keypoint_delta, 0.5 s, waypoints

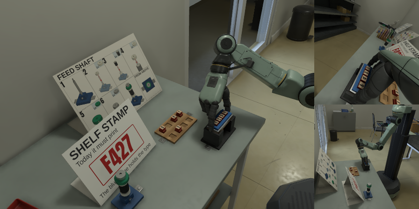R 183 658 697, 16 98 -13, -62 -1 -78, 72, tips 23 -6 148, 20 116 150, 8 54 76, -14 52 68. Camera 749, -4 64 77, 100 7 0

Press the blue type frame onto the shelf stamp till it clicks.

R500501500507500508493500492t497494499i500509499m500500508r500498507
